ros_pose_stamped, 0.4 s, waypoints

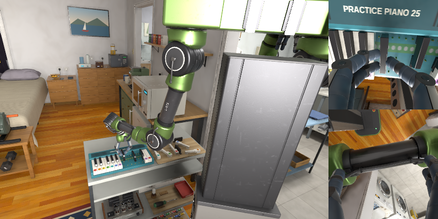R 274 -199 1612, 0 0 -100, 100 0 0, 126, tips 0 -75 146, 12 74 147, -12 74 147. L 313 549 930, -4 5 -100, 52 -85 -6, 7, tips 0 12 145, 12 -12 146, -12 -11 147. Base. Camera -619 191 1641, 92 12 -38, 15 -99 6
right_pose: {position: {x: 0.2743, y: -0.1986, z: 1.6117}, orientation: {x: -0.707, y: -0.707, z: 0.001, w: 0.001}}
right_gripper: {position: 0.1261}
right_thumb: {thumb_x: 0.0000, thumb_y: -0.0749, thumb_z: 0.1456}
right_index: {index_x: 0.0115, index_y: 0.0736, index_z: 0.1467}
right_middle: {middle_x: -0.0115, middle_y: 0.0736, middle_z: 0.1467}
left_pose: {position: {x: 0.3131, y: 0.5493, z: 0.9300}, orientation: {x: -0.962, y: -0.271, z: 0.015, w: 0.028}}
left_gripper: {position: 0.0069}
left_thumb: {thumb_x: 0.0000, thumb_y: 0.0124, thumb_z: 0.1447}
left_index: {index_x: 0.0115, index_y: -0.0122, index_z: 0.1462}
left_middle: {middle_x: -0.0115, middle_y: -0.0111, middle_z: 0.1465}
base: {forward: 0.0000, left: 0.0000, turn_left: 0.000}

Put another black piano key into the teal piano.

right_pose: {position: {x: 0.2742, y: -0.1986, z: 1.6117}, orientation: {x: -0.707, y: -0.707, z: 0.000, w: 0.000}}
left_pose: {position: {x: 0.3132, y: 0.5486, z: 0.9088}, orientation: {x: -0.962, y: -0.271, z: 0.015, w: 0.028}}
left_gripper: {position: 0.0000}
left_thumb: {thumb_x: 0.0000, thumb_y: 0.0009, thumb_z: 0.1401}
left_index: {index_x: 0.0115, index_y: -0.0025, index_z: 0.1425}
left_middle: {middle_x: -0.0115, middle_y: -0.0010, middle_z: 0.1425}
base: {forward: -0.0002, left: 0.0000, turn_left: 0.000}
